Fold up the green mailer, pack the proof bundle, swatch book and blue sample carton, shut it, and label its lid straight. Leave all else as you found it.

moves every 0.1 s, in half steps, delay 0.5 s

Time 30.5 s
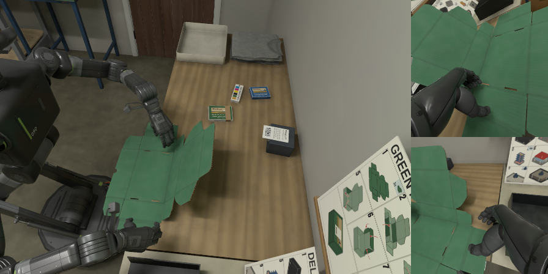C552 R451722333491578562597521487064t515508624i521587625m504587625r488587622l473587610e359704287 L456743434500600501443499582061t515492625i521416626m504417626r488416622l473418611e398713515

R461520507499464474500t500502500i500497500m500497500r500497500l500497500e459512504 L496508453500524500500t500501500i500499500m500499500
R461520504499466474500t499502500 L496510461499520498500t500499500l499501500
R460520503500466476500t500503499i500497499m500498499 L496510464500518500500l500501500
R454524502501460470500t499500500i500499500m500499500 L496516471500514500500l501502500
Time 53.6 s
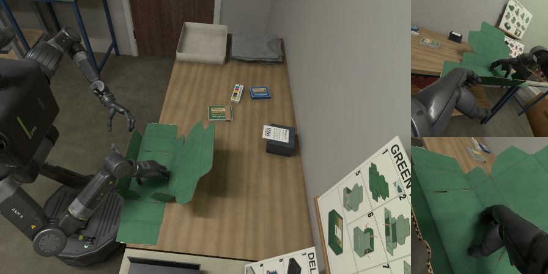C552 R449751393502600500586499551080t515499624i521594626m504594625r487595622l473595607e381730324 L409739447504547412401512502070t515496624i521411625m504411625r488411622l473412609e338694547

L562510480517486501500
Rt502503501 L574504476517486501500t500495500i500505500m500504500r500503500l499501500
Rm501507500 L574500463514492501500t500490500i500510500m500509500r500509500l499507500e579534472
L562498449507496499500t500487500i500512500m500512500r500511500l499509500e592522468
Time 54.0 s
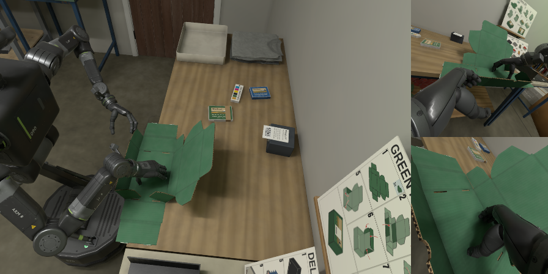C552 R449751393502600500586498551080t515499624i521594626m504593625r487595622l473595607e381730324 L414741445508551415401513498070t515496624i521411625m504411625r488411622l473412609e348692548

L542496435503498497500t500488500i500512500m500512500r500512500l500506499e593518464
L522498428t500490500i500512500m500512500r500512500l500507499e579526460
L504498431502500499500t500491500i500511500m500512500r500513500l500509499e561532460
Rt502504501 L494500441t500491500i500510500m500512500r500513500l500511500e544532465
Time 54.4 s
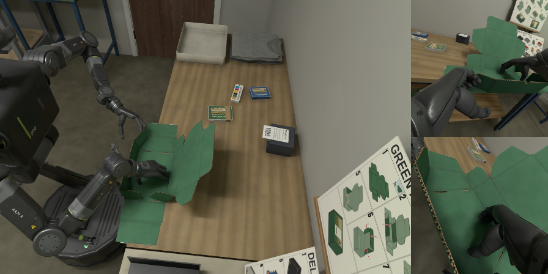C552 R449751393502600500586498551080t515499624i521594626m504594625r487595622l473595607e381730324 L425743442515560421401513491064t515493624i521415625m504413625r488412622l473414610e358698545

Rm500506501 L489498454t500490500i500499500m500505500r500506500l500510500e526526472
L490498467t500501500i500499500m500502500r500505499l500505500e514522480
L494498481t501489497i500507498m500502499r500503499l500505500
Rt502502500m500503501 Lt503475490i500519494m500507497
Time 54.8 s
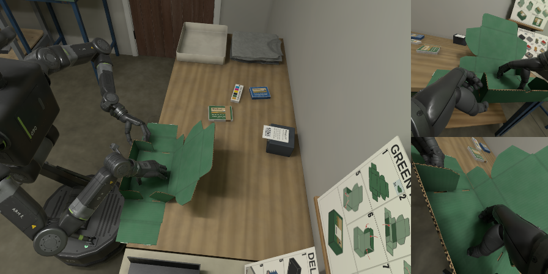C552 R449751393501600500586499551081t515499624i521594626m504595625r487595622l473595607e381730324 L432743430517561423401514490035t515479624i521430625m504428625r488428622l472424609e374702538

Rt501505500i500498500m500499500 Lt505463483i499522492m500510496
Rt501509501i500495501m500497501 Lt504469485i499516494
Rt500511501i500494500m500496500 Lt504474487i499516494m500508498r500504500l500504500
Rt500509501i500497500m500497500 Li500518493m500509497r500505500l500505500
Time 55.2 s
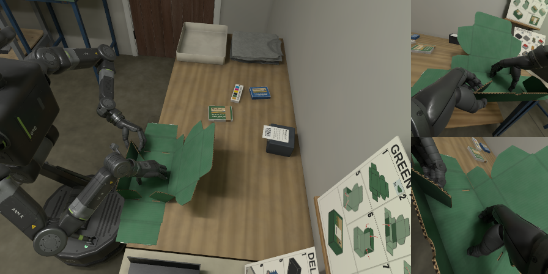C552 R449751393501600500586499551081t515499625i521594626m504595625r487595622l473595607e381730324 L430743423517562423402514490024t515473625i521433625m504436625r488437622l472435609e380707533

Rt500507501i500499500 Lt503477489r500506500l500506500
Rt501506500m500498500 Lt502482493i498515495m501507498r500504499l500504500
Rt501505500i501501500 Li496512495r500504498
Rt501504501m500500501 Lt501481493
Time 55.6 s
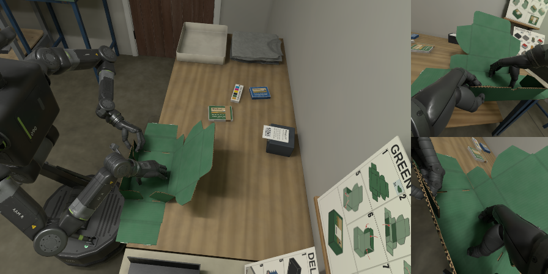C552 R449751393501600500586499551080t515499624i520592626m504595625r487595622l473595607e381730324 L429743422517562423402514490002t515460621i520443623m504442623r488440621l472438609e381709532

Rt501503501i501502500 Lt502481492
Lt502478491i498515495m500508497r501503499l500503500
Lt502477490m500509497
Rt501502500
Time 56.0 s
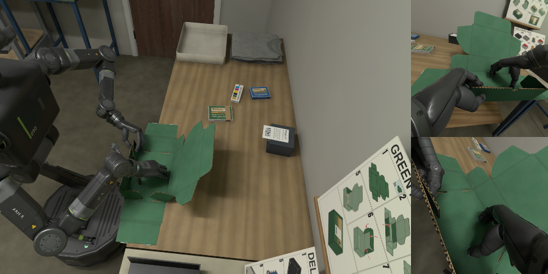C552 R449751393501600500586499551079t514499624i520591626m504594625r487595622l473595607e381730324 L430743422517562423402514490003t516462622i522445624m504444624r487443622l472444609e380708532

Lt501483493i500511495m500506497
Ri500501500 L500498506500500503500t501494498i500504498m500502499r500501500l500499500e504486505
L500494513501500504500t500499500i500500499m500500499r499500500e508470512
L501488523t500500499i500499500m500499500r500499500l500498500e509456519
L502482533t500500499i500498500m500499499r500498499l500497500e502446524
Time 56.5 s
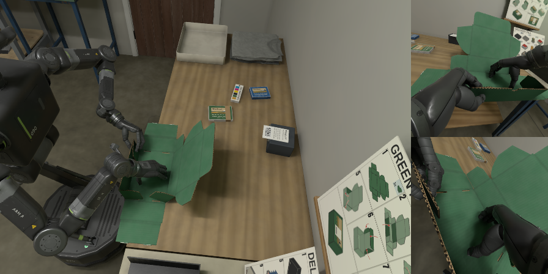C552 R449751393501600500586499551080t514499624i521593626m504594625r487595622l473595607e381730324 L430743422517561423402514490002t515462623i520445625m504444625r488443622l472447609e380708532

L501476544t500500499i500497500m500498500r500497500l500497500e489440533
L502470554t500503500i500494500m500494500r500494500l500494500e477428541
L509462572500500503500t500511501i500486500m500488501r500490500l500486500e467406547
L519456584t501520501i500482500m500485501r501490500l500481500e458392547
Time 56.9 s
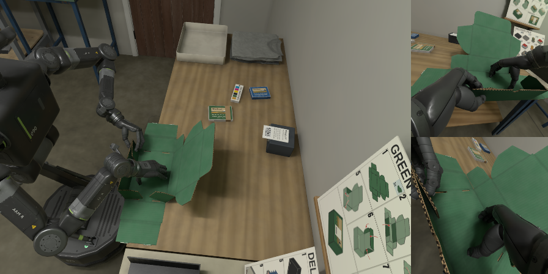C552 R449751393501600500586499551080t515498624i521593626m504594625r487595622l473595607e381730324 L429742424516562423401513490006t515465623i521445625m504443625r487442622l472446609e381704534

L526462567500502503500t500521501i500481500m500484500r500487500l500480500e474404528
L530476540503504503500t500519500i500483500m500483500r500483500l499479500e498426510
L532488515t500513500i500487500m500484500r500485501l501484499e520446499
L533492511503504503500t500507500i500492500r500487500e526450493
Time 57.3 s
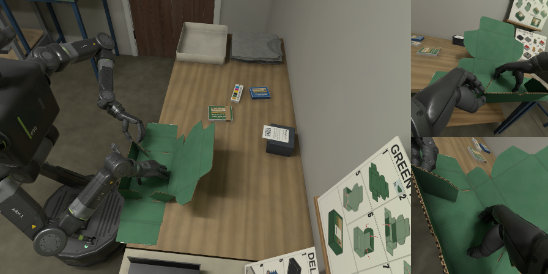C552 R449751393501600500586499551081t514498624i521594626m504593625r487595622l473595607e381730324 L429738432516562423401513490013t515467623i521440625m504439625r487438622l472441609e380695539

L532494509503504503500l501497499e525456492
L532492512504504505500e520454493
L532494512e521460490
L542494512504504505500e529454485
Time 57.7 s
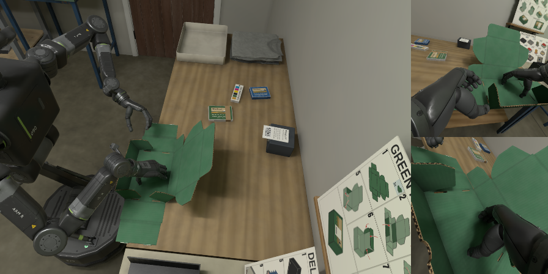C552 R449751393501600500586499551081t514498624i521594626m504593625r487595622l473595607e381730324 L434732444514563423401511492062t515493624i521414625m504416625r488417622l471411609e376675545

Re493504498 L576496508508510509500e559436465
L612496504512514514500e583422444
Re490508501 L636496501514516517500e595430426
R498520494 L638498500513516515500e586456425
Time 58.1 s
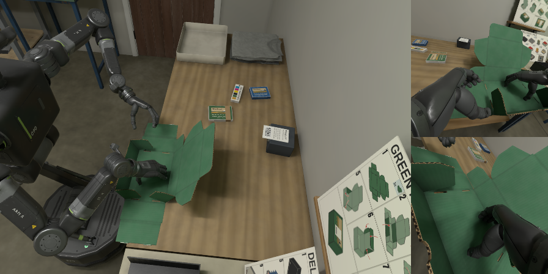C552 R449751393501600500586499551081t514498624i521594626m504593625r487595622l473595607e381730324 L440730446510564424401509494069t515495624i521411625m504411625r487410622l472409608e380667543

L635500497512512514500
L632502494509506511500
Re490504498 L631502490508502509500e567538437
L624512485507500508500e563558438
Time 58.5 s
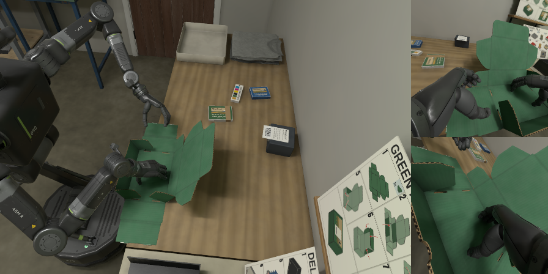C552 R449751393501600500586499551081t514498624i521594626m504593625r487595622l473595607e381729324 L457730448500569427400502502069t515495624i521411625m504411625r487410622l472409608e393655534

L608534475505498506500e555578439
L576556463504498505500e547586441
L526570457500498503500e525578465
L480564459497498500500
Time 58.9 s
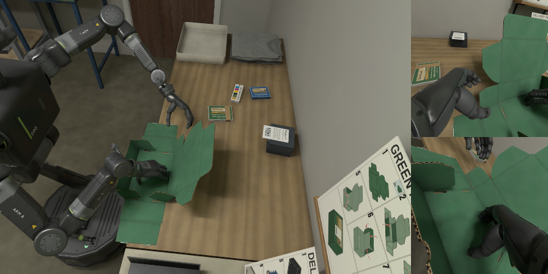C552 R450751393501600500586499551081t515498624i521594626m504593625r487595622l473595607e381730324 L481730447489572432401493508069t515495624i521411625m504411625r487410622l472409608e407656522

L438542471493498498500
L418516481489498499500t500495500i500505500m500504500r500504500l500504501
L412500478484496506500t500489500i500511500m500509500r500509500l500509501
L424494468479496513500t500487500i500513500m500512500r500512500l500512500
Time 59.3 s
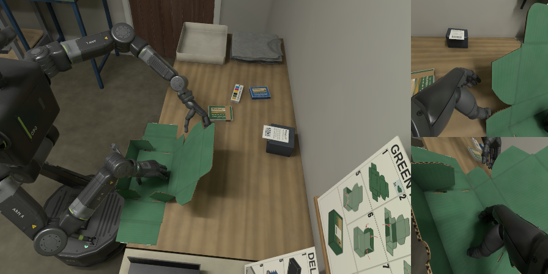C552 R450751393501600500586499551081t515498624i521594626m504593625r487595622l473595607e381730324 L496737442486574434401489508069t515495624i521411625m504411625r487410622l472409608e415668513

L441492450473496518500t501489500i500512500m500512500r500512500l500511500
L459494440470496518500t501490500i500512500m500512500r500512500l500510500
L477494433466496513500t502492500i500512500m500512500r500512500l500512500
L493496437470494508500t502492500i500511500m500512499r500512500l500511500
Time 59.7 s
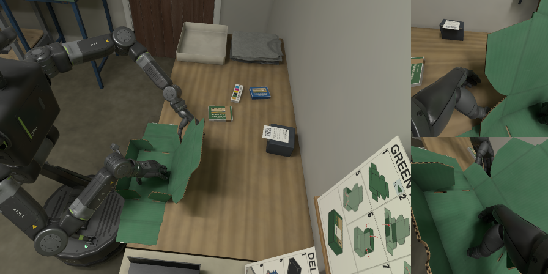C552 R450751393501600500586499551081t515497624i521594626m504593625r487595622l473595607e381730324 L483744437487569429401489507060t514490624i521416625m504415625r488414622l472413610e413672517

L505500454479494503500t502492500i500505500m500506499r500506500l500505500
L509500468t502502500i500501500r500505500l500505500
L507498481494498500500t503487496i500508497m500502499r500504500l500504500
Lt504473489i499516494m500506497
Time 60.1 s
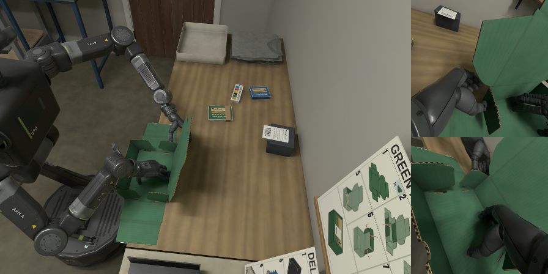C552 R450751393501600500586499551081t515497624i521594626m504593625r487595622l473595607e381730324 L475743428483556419402480507033t513476624i521430625m504428626r488428622l472426610e411674519

Lt504471488i499516494m500507497
L500498497t502479491i499517494m500508498r500502500l500502500
Lt501484493i499518493r500504500l500504500
Lt502483493i499521492m500506499
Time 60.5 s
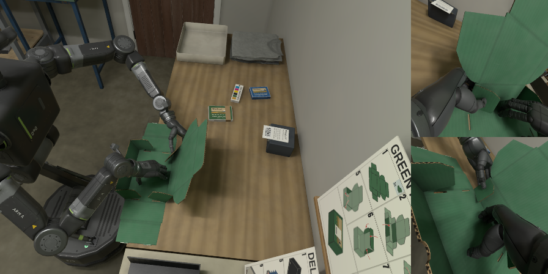C552 R450751393501600500586499551081t515498624i521594626m504593625r487595622l473595607e381730324 L475742420484545412402479507021t514472624i521436625m504436625r487437622l472435610e411685517

Lt502480491i500522491m501507498r500504500l501504500
Lt503477489i501522490m501508497r500503500l501503500
L499502498503502500500i504523491m501508497r500503500l500503500
Lm500509496l500503500
